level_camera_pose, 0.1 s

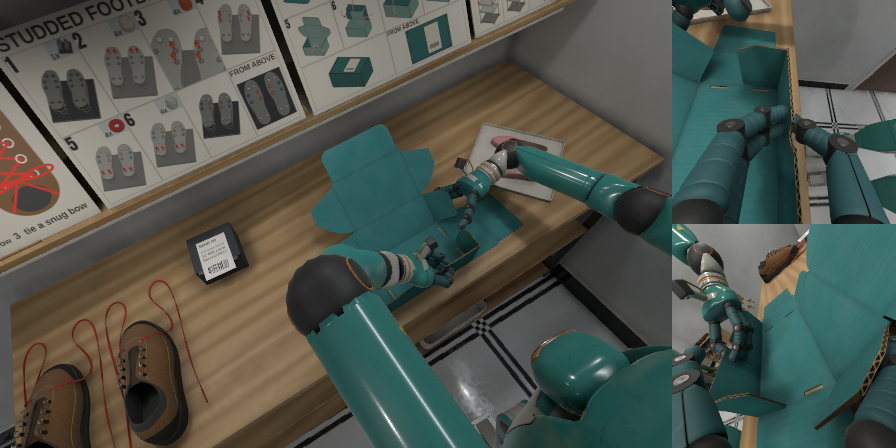R 182 756 496, -79 27 -55, -32 58 75, 126, tips 0 -92 134, 12 91 135, -12 91 135. L 179 768 358, 72 63 29, 45 -11 -88, 0, tips 0 10 145, 12 -3 144, -12 -5 146. Base. Camera 1636, -8 84 54, 100 10 0
R545689374421527445468558575126t500500500i500500500m500500500 L545692339572563529545489412000t500500500i500500500m500500500 B500500500

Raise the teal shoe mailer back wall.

R548690370432533435458555572126t500499499i500501499m500500499 L545694339572564529545489412000t500476487i500512495m500517491
